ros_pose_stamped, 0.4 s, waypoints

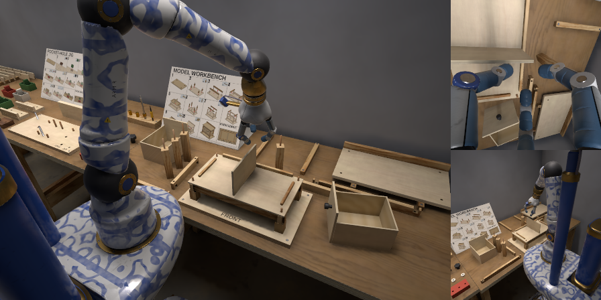R 443 -174 236, 28 10 -95, 88 -42 22, 38, tips 0 -28 147, 23 14 146, -23 13 146. Base. Camera -241 -477 697, 71 42 -56, 49 -87 -5
pose: {position: {x: 0.4429, y: -0.1740, z: 0.2359}, orientation: {x: 0.829, y: 0.538, z: 0.149, w: 0.035}}
gripper: {position: 0.0382}
thumb: {thumb_x: 0.0000, thumb_y: -0.0278, thumb_z: 0.1468}
index: {index_x: 0.0234, index_y: 0.0139, index_z: 0.1462}
middle: {middle_x: -0.0227, middle_y: 0.0131, middle_z: 0.1460}
base: {forward: 0.0000, left: 0.0000, turn_left: 0.000}

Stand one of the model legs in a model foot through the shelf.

pose: {position: {x: 0.5457, y: -0.1894, z: 0.2119}, orientation: {x: 0.758, y: 0.652, z: 0.026, w: 0.009}}
gripper: {position: 0.0391}
thumb: {thumb_x: 0.0000, thumb_y: -0.0277, thumb_z: 0.1461}
index: {index_x: 0.0238, index_y: 0.0133, index_z: 0.1462}
middle: {middle_x: -0.0237, middle_y: 0.0141, middle_z: 0.1470}
base: {forward: 0.0001, left: 0.0000, turn_left: 0.000}
